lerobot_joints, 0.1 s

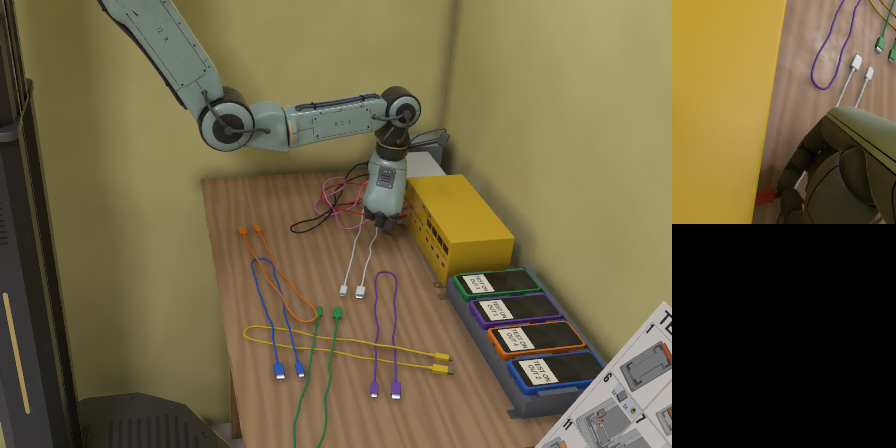R joints -3 24 73 -3 -103 118, 628 38 32, 18 49 -85, -41 -75 -52, 0, tips 16 50 129, 25 62 132, 9 54 76, -13 52 67. Torso joints 730. Base. Camera 158 -1333 830, 22 84 -49, 97 -22 5
{"j1.pos": -2.7, "j2.pos": 23.7, "j3.pos": 73.4, "j4.pos": -3.0, "j5.pos": -103.5, "j6.pos": 118.4, "grip.pos": 0, "thumb_x.pos": 16.0, "thumb_y.pos": 50.0, "thumb_z.pos": 128.8, "index_x.pos": 25.1, "index_y.pos": 62.0, "index_z.pos": 131.6, "middle_x.pos": 8.6, "middle_y.pos": 53.9, "middle_z.pos": 75.8, "ring_x.pos": -13.3, "ring_y.pos": 51.8, "ring_z.pos": 67.0, "t1.pos": 730.4, "forward.pos": 0.0, "left.pos": 0.0, "turn_left.pos": 0.0}

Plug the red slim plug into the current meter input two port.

{"j1.pos": 0.9, "j2.pos": 24.7, "j3.pos": 71.3, "j4.pos": 3.9, "j5.pos": -103.7, "j6.pos": 115.2, "grip.pos": 0, "thumb_x.pos": 23.5, "thumb_y.pos": 61.4, "thumb_z.pos": 123.3, "index_x.pos": 27.6, "index_y.pos": 51.5, "index_z.pos": 124.1, "middle_x.pos": 8.6, "middle_y.pos": 54.8, "middle_z.pos": 74.9, "ring_x.pos": -13.3, "ring_y.pos": 51.8, "ring_z.pos": 66.9, "t1.pos": 730.4, "forward.pos": 0.2, "left.pos": 0.0, "turn_left.pos": 0.0}
